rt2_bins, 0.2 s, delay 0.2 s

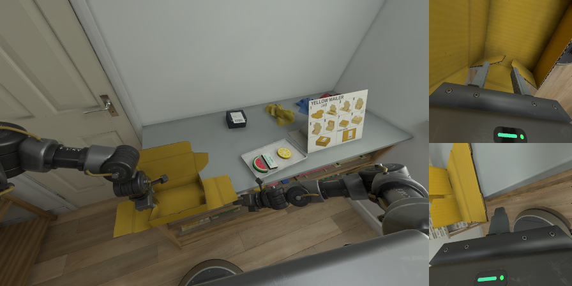R 401 -174 786, 31 65 -69, 8 -74 -67, 0. L 444 187 895, 21 1 -98, -97 -10 -21, 47. Base. Head -11 46. Camera 126 -18 1514, 68 -13 -72, -19 -98 0

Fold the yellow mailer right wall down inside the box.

0 130 128 145 127 129 129 255 128 128 128 128 128 128 142 128 128 128 128 128
